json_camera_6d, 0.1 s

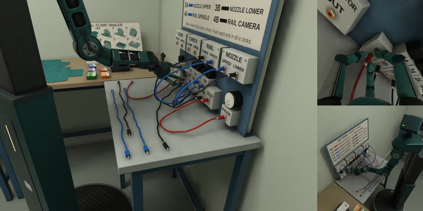R 116 -142 1099, 84 30 45, 42 15 -89, 28, tips 0 -22 153, 20 11 153, -19 11 153. Base. Camera 444, 2 -89 -46
{"arm": {"position": [0.116, -0.142, 1.099], "rotation": [0.339, -0.941, -0.002, 0.423, 0.154, -0.893], "gripper": 0.028, "thumb": [0.000, -0.022, 0.153], "index": [0.020, 0.011, 0.153], "middle": [-0.019, 0.011, 0.153]}, "base": [0.000, 0.000, 0.000]}

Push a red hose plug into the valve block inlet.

{"arm": {"position": [0.113, -0.139, 1.100], "rotation": [0.210, -0.976, -0.051, 0.389, 0.131, -0.912], "gripper": 0.027, "thumb": [0.000, -0.022, 0.153], "index": [0.019, 0.011, 0.153], "middle": [-0.019, 0.011, 0.153]}, "base": [0.000, 0.000, 0.000]}
